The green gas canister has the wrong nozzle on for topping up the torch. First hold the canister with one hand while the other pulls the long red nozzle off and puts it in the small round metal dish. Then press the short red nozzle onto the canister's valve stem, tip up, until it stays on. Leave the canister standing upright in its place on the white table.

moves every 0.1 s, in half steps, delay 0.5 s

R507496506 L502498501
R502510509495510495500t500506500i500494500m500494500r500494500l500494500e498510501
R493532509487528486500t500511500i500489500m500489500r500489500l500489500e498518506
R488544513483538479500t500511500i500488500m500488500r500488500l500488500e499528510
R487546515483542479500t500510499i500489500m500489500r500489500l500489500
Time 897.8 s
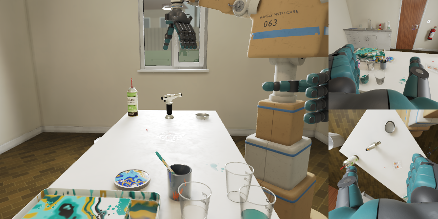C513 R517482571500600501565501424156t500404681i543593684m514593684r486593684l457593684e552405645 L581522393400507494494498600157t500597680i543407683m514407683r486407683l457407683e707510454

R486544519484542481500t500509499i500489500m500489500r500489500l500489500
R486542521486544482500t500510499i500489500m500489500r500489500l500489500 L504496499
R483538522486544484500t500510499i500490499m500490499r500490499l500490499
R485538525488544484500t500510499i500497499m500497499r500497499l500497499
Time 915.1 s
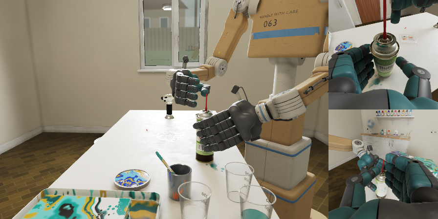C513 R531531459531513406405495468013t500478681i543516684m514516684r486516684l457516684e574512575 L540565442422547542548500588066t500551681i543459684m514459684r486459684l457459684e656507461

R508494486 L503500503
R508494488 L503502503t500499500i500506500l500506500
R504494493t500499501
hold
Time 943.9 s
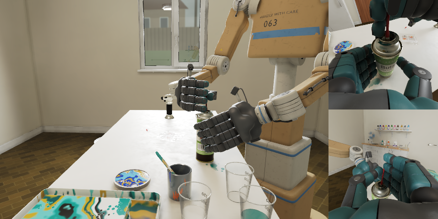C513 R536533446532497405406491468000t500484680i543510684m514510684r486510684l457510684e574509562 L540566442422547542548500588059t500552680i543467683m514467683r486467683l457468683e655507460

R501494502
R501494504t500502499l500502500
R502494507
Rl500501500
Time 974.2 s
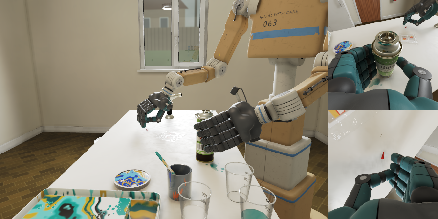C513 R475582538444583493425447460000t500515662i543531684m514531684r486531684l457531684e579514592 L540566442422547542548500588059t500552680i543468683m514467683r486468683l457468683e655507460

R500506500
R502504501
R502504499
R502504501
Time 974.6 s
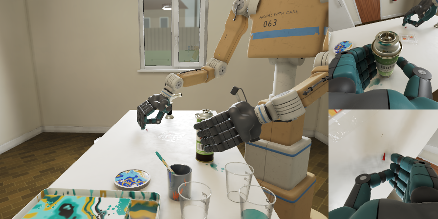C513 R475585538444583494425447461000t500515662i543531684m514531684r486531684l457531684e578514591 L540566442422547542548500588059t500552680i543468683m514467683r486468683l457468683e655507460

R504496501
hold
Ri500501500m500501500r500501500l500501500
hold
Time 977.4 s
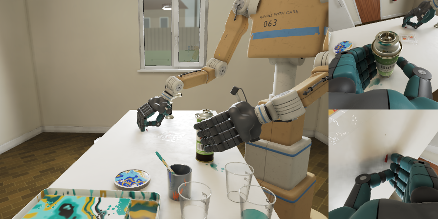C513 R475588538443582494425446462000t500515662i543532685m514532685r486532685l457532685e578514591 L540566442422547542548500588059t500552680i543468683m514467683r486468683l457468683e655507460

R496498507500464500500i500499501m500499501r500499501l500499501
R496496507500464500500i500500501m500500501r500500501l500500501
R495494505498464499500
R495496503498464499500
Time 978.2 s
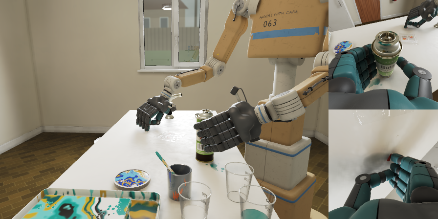C513 R476587540448582477442446438000t500515662i543532683m514532683r486532683l457532683e578513600 L540566442422547542548500588059t500552680i543468683m514467683r486468683l457468683e655507460

R493494502498466499500
R495496503499466498500
R493494502500464500500
R494494500500464500500
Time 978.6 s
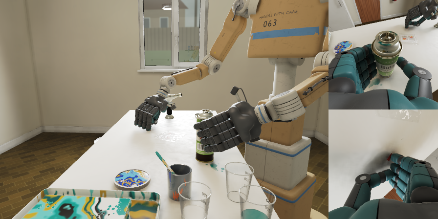C513 R474587541456582464460446426000t500515662i543532683m514532683r486532683l457532683e573510605 L540566442422547542548500588059t500552680i543468683m514467683r486468683l457468683e655507460

R494494498500466500500
R494496498500466500500
R494492498500470500500
R500474494498488499500
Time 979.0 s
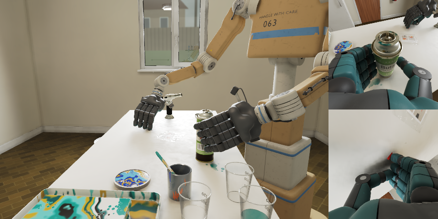C513 R472587541468583454480446418000t500515662i543532683m514532683r486532683l457532683e566506606 L540566442422547542548500588059t500552680i543468683m514467683r486468683l457468683e655507460

R509460490498512499500
R518466495498534499500
R522480496496550499500
R522488494494556498500
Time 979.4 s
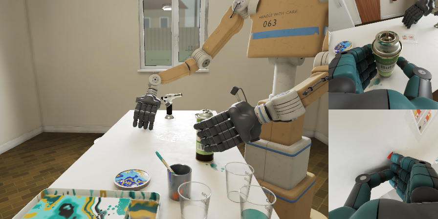C513 R470588541480583447502447416000t500515662i543532683m514532683r486532683l457532683e558501602 L540566442422547542548500588059t500552680i543468683m514467683r486468683l457468683e655507460

R519486491494556498500
R519486491494554500500
R521486491494556500500
R521486493494556500500
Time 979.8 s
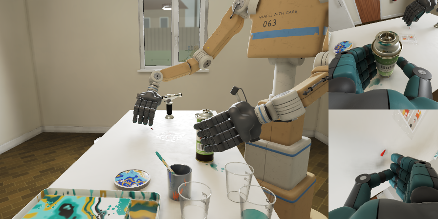C513 R472582540474582449491445417000t500515662i543532683m514532683r486532683l457532683e560502606 L540566442422547542548500588059t500552680i543468683m514467683r486468683l457468683e655507460

R519484491494554500500
R519488491494554498500
R517486490494556498500
R517486490494556500500
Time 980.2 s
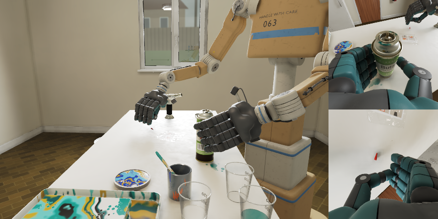C513 R475580538456580459458442431000t500515662i543532683m514532683r486532683l457532683e572508609 L540566442422547542548500588059t500552680i543468683m514467683r486468683l457468683e655507460

R519486491496556501500
R519486491496556499500
R517486490496554499500
R517486490496552499500
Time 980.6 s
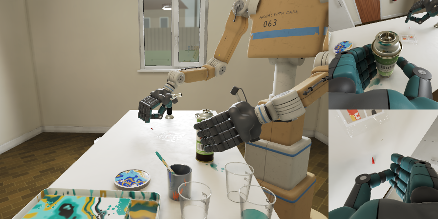C513 R479577537444579476433439457000t500515662i543532683m514532683r486532683l457532683e582514604 L540566442422547542548500588059t500552680i543468683m514467683r486468683l457468683e655507460

R517490492496548499500
R512500493498534499500
R509512496501520498500
R507510498501510498500
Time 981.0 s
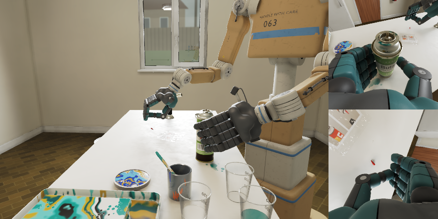C513 R482575536439579497422439491000t500515662i543532683m514532683r486532683l457532683e587517593 L540566442422547542548500588059t500552680i543468683m514467683r486468683l457468683e655507460

hold
hold
R502496501
hold
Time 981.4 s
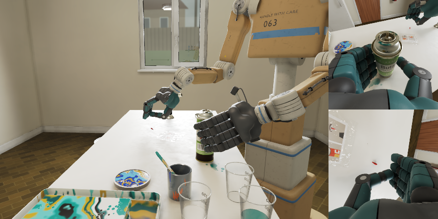C513 R484575534441579513422439516000t500515662i543532683m514532683r486532683l457532683e587517582 L540566442422547542548500588059t500552680i543468683m514467683r486468683l457468683e655507460

hold
Rt500475515i500498500m500498500r500498500l500498500
Rt500467518i500492500m500492500r500492500l500492500
Ri500489500m500489500r500489500l500489500
Ri500489500m500489500r500489500l500489500
Ri500489500m500489500r500489500l500489500
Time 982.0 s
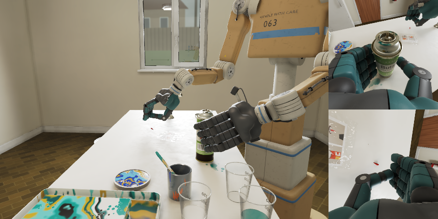C513 R485576534442580514422440519000t500515662i543532683m514532683r486532683l457532683e586517580 L540566442422547542548500588059t500552680i543468683m514467683r486468683l457468683e655507460

Rt500499500i500500499m500500499r500500499l500500499
Rt500497501i500499500m500499500r500499500l500499500
Rt500499500i500500501m500500501r500500501l500500501
Rt500506497i500495499m500495499r500495499l500495499
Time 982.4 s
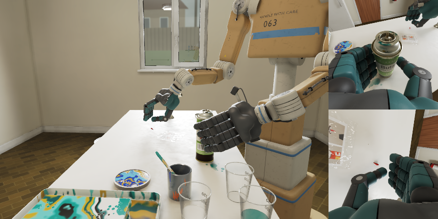C513 R485576534442580514422440519007t500493676i543526683m514526683r486526683l457526683e586517580 L540566442422547542548500588059t500552680i543468683m514467683r486468683l457468683e655507460

Rt500514494i500492498m500492498r500492498l500492498
Rt500497501i500498500m500498500r500498500l500498500
Rt500499501
Rt500491504i500501502m500501502r500501502l500501502
Ri500500501m500500501r500500501l500500501
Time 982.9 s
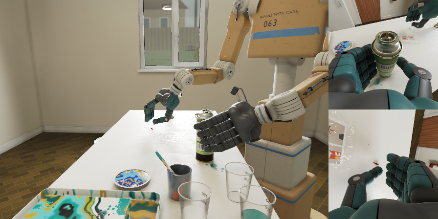C513 R485576534442580514422440519010t500484679i543520683m514520683r486520683l457520683e586517580 L540566442422547542548500588059t500552680i543468683m514467683r486468683l457468683e655507460

hold
hold
R503496497499514502500
R504496493499528502500
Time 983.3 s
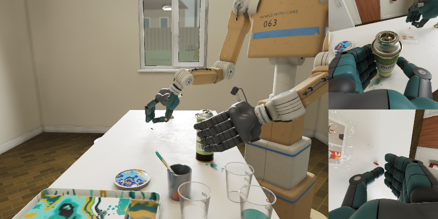C513 R485576534442580514422440519001t500488678i543515683m514515683r486515683l457515683e586517580 L540566442422547542548500588059t500552680i543468683m514467683r486468683l457468683e655507460

R504496487500538500500
R504496485502542501500
R504496485502544501500
R506496487500546500500
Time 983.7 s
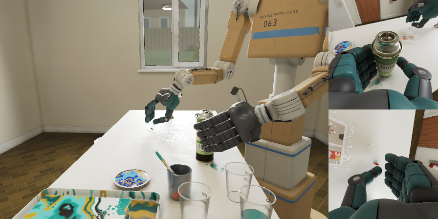C513 R485576534442580514422440519007t500483680i543515684m514515684r486515684l457515684e586517580 L540566442422547542548500588059t500552680i543468683m514467683r486468683l457468683e655507460

R506496487500544500500
R505496489500538500500
R505496491500530500500
R504496495500522500500
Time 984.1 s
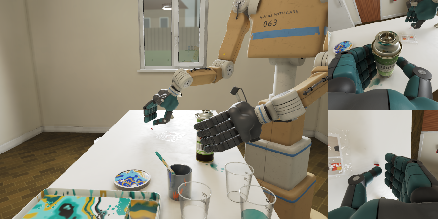C513 R485576532447580529430439538007t500482680i543515684m514515684r486515684l457515684e582514570 L540566442422547542548500588059t500552680i543468683m514467683r486468683l457468683e655507460

R502494499501512498500
R502494501
hold
hold
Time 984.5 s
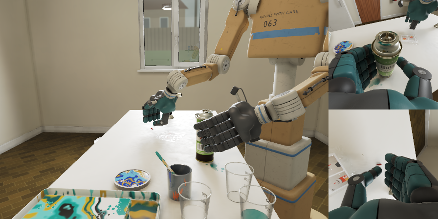C513 R485577530458579544446439558007t500482680i543515684m514515684r486515684l457515684e572507558 L540566442422547542548500588059t500552680i543468683m514467683r486468683l457468683e655507460

hold
hold
hold
hold
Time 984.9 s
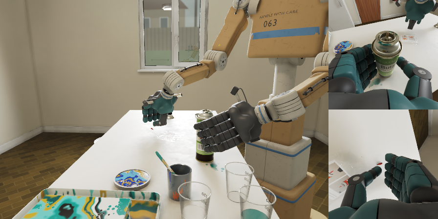C513 R486576529464580549452439564007t500482680i543515684m514515684r486515684l457515684e568503553 L540566442422547542548500588059t500552680i543468683m514467683r486468683l457468683e655507460

hold
R505498504
R505502504
R504506501
R502506499
R504506501
R504506501
R504508501499502502500
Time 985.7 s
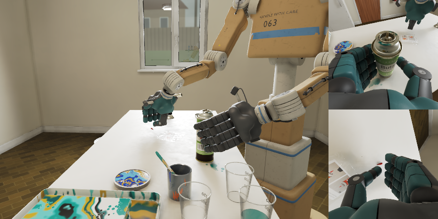C513 R486577529464580549452440564007t500482680i543515684m514515684r486515684l457515684e568503554 L540566442422547542548500588059t500552680i543468683m514467683r486468683l457468683e655507460

R502506501
R504506501
R502504501
R504504501
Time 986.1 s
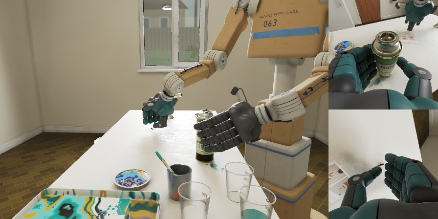C513 R486579529464580549452440564007t500482680i543515684m514515684r486515684l457515684e568503553 L540566442422547542548500588059t500552680i543468683m514467683r486468683l457468683e655507460

R504502501
R505504504
R503494503
hold
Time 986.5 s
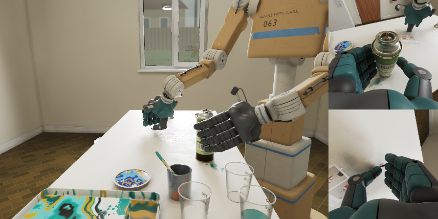C513 R486582529464579549453439564007t500482680i543515684m514515684r486515684l457515684e567501552 L540566442422547542548500588059t500552680i543468683m514467683r486468683l457468683e655507460

hold
hold
hold
hold
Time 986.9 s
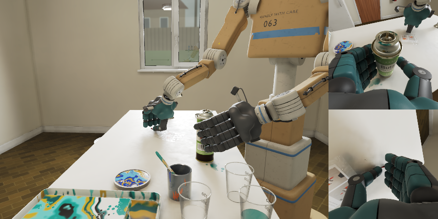C513 R486583529464579549453439564006t500483680i543515684m514515684r486515684l457515684e567501551 L540566441422547542548500588059t500552680i543468683m514467683r486468683l457468683e655507460

R504496501501498498500
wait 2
R504498501
hold
Rt500498500
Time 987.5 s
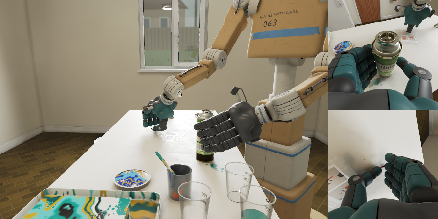C513 R486583529464580549453439564007t500482680i543515684m514515684r486515684l457515684e567501551 L540566441422547542548500588059t500552680i543468683m514467683r486468683l457468683e655507460

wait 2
Rt500497501
hold
Rt500496501
R503498503
hold
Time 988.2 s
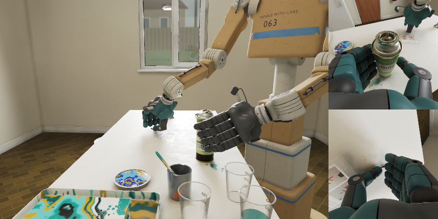C513 R486583529464580549452440564006t500483679i543515684m514515684r486515684l457515684e566501551 L540566442422547542548500588059t500552680i543468683m514467683r486468683l457468683e655507460

hold
R505496504t500495502
R505496505
R498498514
R492498523
R492500523500500500500
hold
R503498505507500506500t500495502
R503498503516500511500
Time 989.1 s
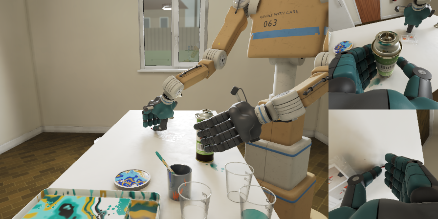C513 R485583529464580548452440564007t500482680i543515684m514515684r486515684l457515684e567501551 L540566442422547542548500588059t500552680i543468683m514467683r486468683l457468683e655507460

R506498502519500514500
R505498504519500514500
R505496505512498510500
R501492511
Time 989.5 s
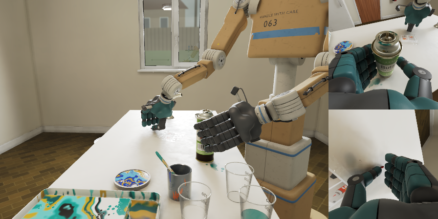C513 R484583532464580549452439564008t500482680i543515684m514515684r486515684l457515684e566502553 L540566442422547542548500588059t500552680i543468683m514467683r486468683l457468683e655507460

R500488515
R500486515
R501486511
R500484508t500502500
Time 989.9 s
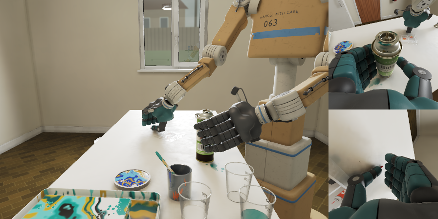C513 R484582531457569558458428556008t500482680i543515684m514515684r486515684l457515684e565496545 L540566441422547542548500588059t500552680i543468683m514467683r486468683l457468683e655507460

R500484508t500503499
R500486508
R500490508t500503499
R498490508
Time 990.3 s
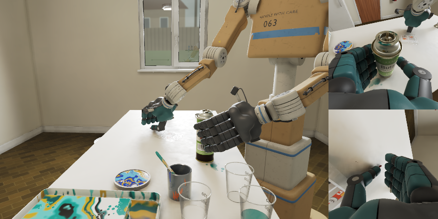C513 R483581533456569558458427555011t500478682i543515684m514515684r486515684l457515684e566498547 L540566441422547542548500588059t500552680i543468683m514467683r486468683l457468683e655507460

R499490510
R499490510
R500492508
R498492508
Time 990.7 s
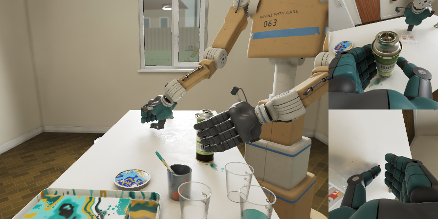C513 R482580534456569558459427555009t500480681i543515684m514515684r486515684l457515684e567500549 L540566441422547542548500588059t500552680i543468683m514467683r486468683l457468683e655507460

R500494508
R500494508
hold
hold
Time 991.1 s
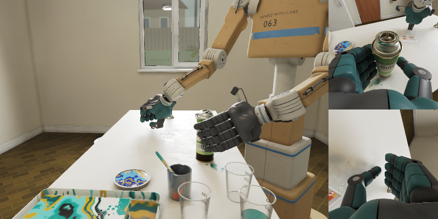C513 R481579536456569558459427555008t500481681i543515684m514515684r486515684l457515684e567500550 L540566442422547542548500588059t500552680i543468683m514467683r486468683l457468683e655507460

R506492502
R506486500
R507480496
R507478496
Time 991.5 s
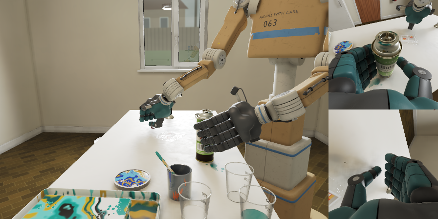C513 R480578537456569558459427555008t500481681i543515684m514515684r486515684l457515684e566501551 L540566442422547542548500588059t500552680i543468683m514467683r486468683l457468683e655507460

hold
R506492502
hold
hold
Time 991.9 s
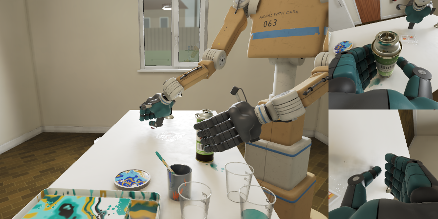C513 R480577537456569558459427555008t500481681i543515684m514515684r486515684l457515684e567501552 L540566442422547542548500588059t500552680i543468683m514467683r486468683l457468683e655507460

hold
R508496500499488498500
R514498502495474495500
R521500508494462492500
R521500508494456490500
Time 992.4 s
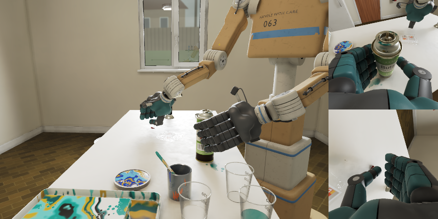C513 R481575536456569558459427555008t500481681i543515684m514515684r486515684l457515684e568502552 L540566442422547542548500588059t500552680i543468683m514467683r486468683l457468683e655507460

R521502506494454490500
R520500503492456492500
R517500505492458492500
R515500504494460492500
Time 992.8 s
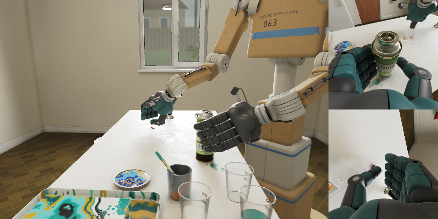C513 R482576536451571551450430550008t500481681i543515684m514515684r486515684l457515684e572507557 L540566442422547542548500588059t500552680i543468683m514467683r486468683l457468683e655507460

R513500504495468495500
R510498503497478497500
R506498502499488498500
hold
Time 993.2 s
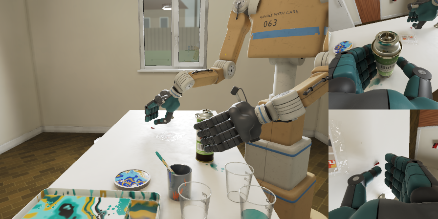C513 R486576536443577529431436533008t500481681i543515684m514515684r486515684l457515684e585516571 L540566442422547542548500588059t500552680i543468683m514467683r486468683l457468683e655507460

hold
hold
R504500501
R504504501500498500500
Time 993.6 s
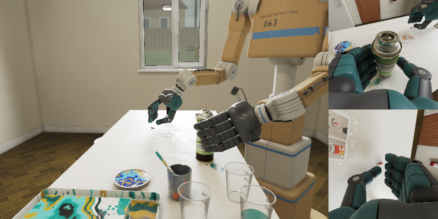C513 R488577537441580515423440519008t500481681i543515684m514515684r486515684l457515684e590518581 L540566442422547542548500588059t500552680i543468683m514467683r486468683l457468683e655507460

R504508501
R504508501500498500500
R504508501500498500500
R504508499500496500500
R502508501
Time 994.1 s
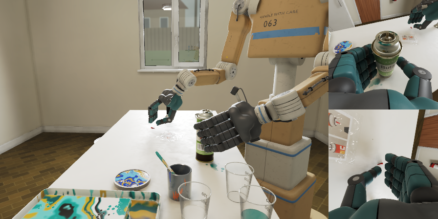C513 R489578537442580514422440518008t500481681i543515684m514515684r486515684l457515684e590518582 L540566442422547542548500588059t500552680i543468683m514467683r486468683l457468683e655507460

R502506501
R502504501
R504504499
R504506499
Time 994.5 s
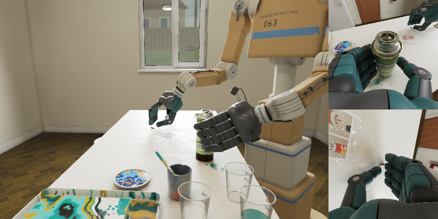C513 R489580537442580513422440517008t500481681i543515684m514515684r486515684l457515684e591518582 L540566442422547542548500588059t500552680i543468683m514467683r486468683l457468683e655507460

R504506501
R502494501
Rt500497501
hold
